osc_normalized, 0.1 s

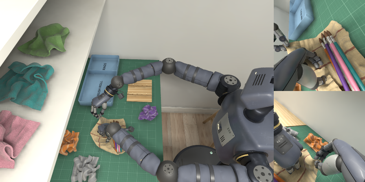R 752 -129 893, 11 36 -93, 87 42 26, 0, tips 16 42 123, 23 55 125, 6 55 124, -10 42 58, -22 41 52. L 709 -36 804, 25 25 -94, -34 93 15, 29, tips 15 -25 124, 24 -69 125, 6 -69 125, -10 -40 66, -21 -39 60. Base. Camera 513 447 1840, 3 -63 -78, -100 -4 0

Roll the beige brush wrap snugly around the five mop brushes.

[0.000, 0.000, 0.000, 0.000, 0.000, 0.000, 1.00, 0.000, 0.000, 0.000, 0.000, 0.000, 0.000, 0.000, 0.000, 0.000, 0.000, 0.000, 0.000, 0.000, 0.000, 0.000, -0.003, -0.001, -0.002, -0.032, 0.016, 0.007, 0.25, 0.000, 0.000, 0.000, 0.000, 0.000, 0.000, 0.000, -0.007, 0.000, 0.000, 0.000, 0.000, 0.000, 0.000, 0.000, 0.000, 0.000, 0.000]
